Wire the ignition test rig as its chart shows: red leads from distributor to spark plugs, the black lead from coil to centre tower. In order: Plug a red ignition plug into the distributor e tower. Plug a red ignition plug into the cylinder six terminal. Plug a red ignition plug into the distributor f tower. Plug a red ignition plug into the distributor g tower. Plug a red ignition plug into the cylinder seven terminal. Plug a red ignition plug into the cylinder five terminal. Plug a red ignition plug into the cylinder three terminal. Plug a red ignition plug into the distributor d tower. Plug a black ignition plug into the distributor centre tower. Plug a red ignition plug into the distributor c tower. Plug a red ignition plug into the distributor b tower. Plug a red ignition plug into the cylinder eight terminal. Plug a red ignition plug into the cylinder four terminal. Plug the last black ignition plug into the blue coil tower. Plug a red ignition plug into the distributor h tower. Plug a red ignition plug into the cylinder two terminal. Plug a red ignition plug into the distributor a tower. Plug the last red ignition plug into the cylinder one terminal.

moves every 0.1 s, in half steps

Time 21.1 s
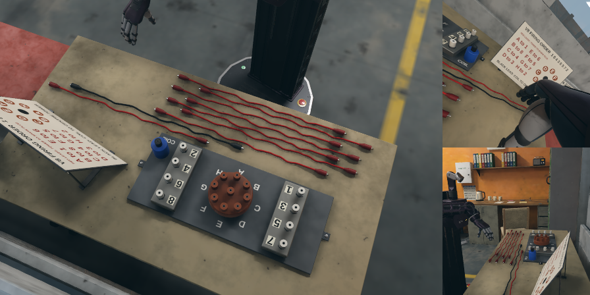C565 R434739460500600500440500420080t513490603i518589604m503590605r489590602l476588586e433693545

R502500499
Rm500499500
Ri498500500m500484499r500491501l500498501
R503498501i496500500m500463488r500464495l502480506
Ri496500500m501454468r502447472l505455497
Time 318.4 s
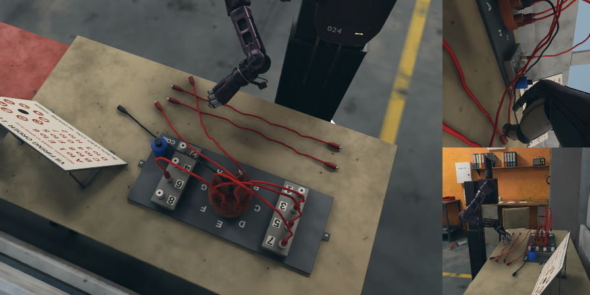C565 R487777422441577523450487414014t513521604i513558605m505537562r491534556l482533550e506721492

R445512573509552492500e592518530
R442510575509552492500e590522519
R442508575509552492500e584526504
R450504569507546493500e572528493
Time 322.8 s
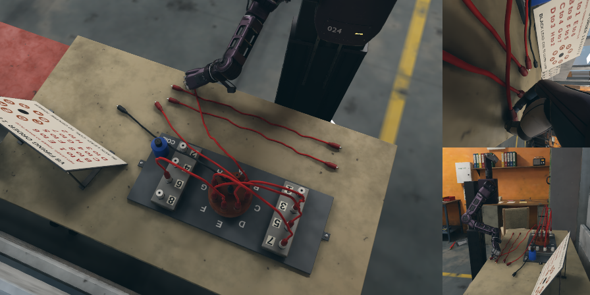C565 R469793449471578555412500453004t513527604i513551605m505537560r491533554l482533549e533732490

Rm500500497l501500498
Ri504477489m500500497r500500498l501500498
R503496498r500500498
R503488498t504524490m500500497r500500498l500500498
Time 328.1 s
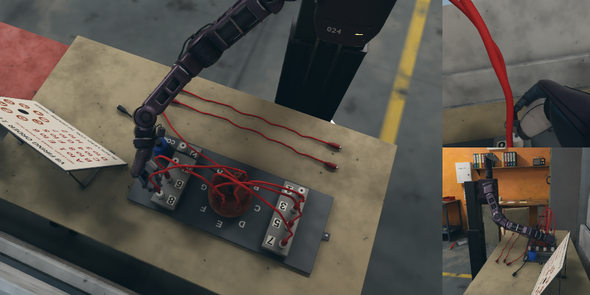C565 R449766341551563442430492429004t513528604i513551605m505538553r491536547l482535542e485725432

R503520501497500507500
R504516499
R503512501
R503506501
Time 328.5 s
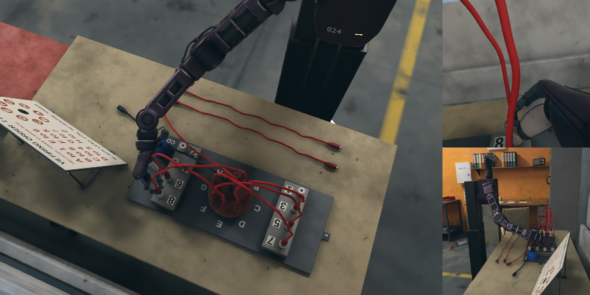C565 R449770341550564441431489429004t513528604i513551605m505538553r491536547l482535542e487726430

hold
R503500501
hold
hold
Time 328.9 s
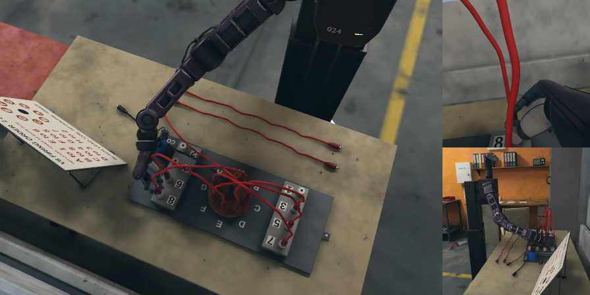C565 R449770341550564441430489429004t513528604i513551605m505538553r491536547l482535542e487727429

R503504501501500497500t505532484i507470483
R503508501501500494500t505532483i507469482
R503514501
R504518502
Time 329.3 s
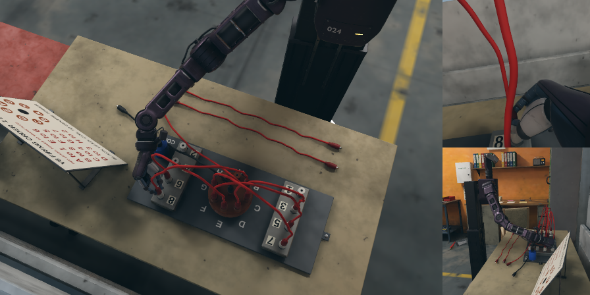C565 R448771341551563441430490429003t514528604i513551605m505538553r491536547l482535542e487726428

R507522503
R508526504
R508524504t500531484
R508522504
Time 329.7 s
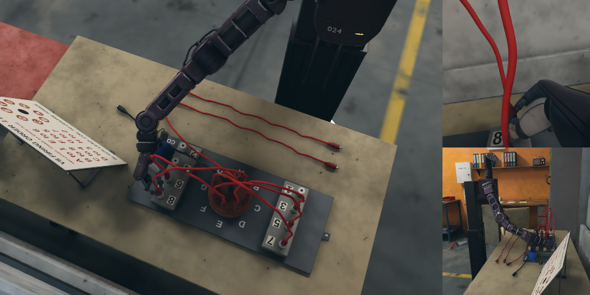C565 R448773342551563441430490429002t518530603i513552605m505538553r491536547l482535542e488726426

hold
hold
Rt497529485i507467481
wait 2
R506510501
R504506499
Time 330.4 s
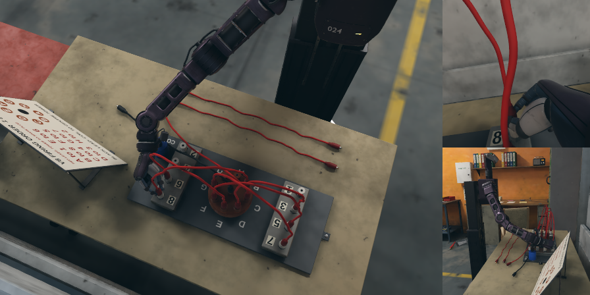C565 R448773342551563441430490429002t518530603i513552605m505538553r491536547l482535542e488726426

R504512499
R504520499t496529485i507466480
R504522499
hold
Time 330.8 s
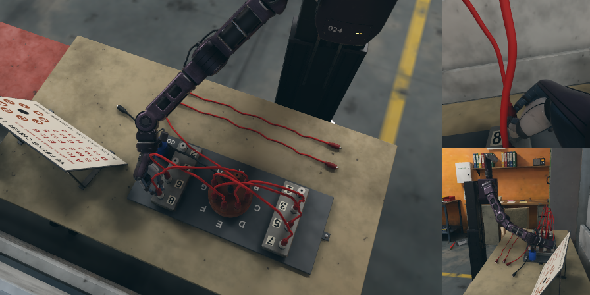C565 R448774342551562441430490429003t518530603i513552605m505538553r491536547l482535542e488726424

Rt500531483i507468481
hold
hold
R503506498t498517493i503482493
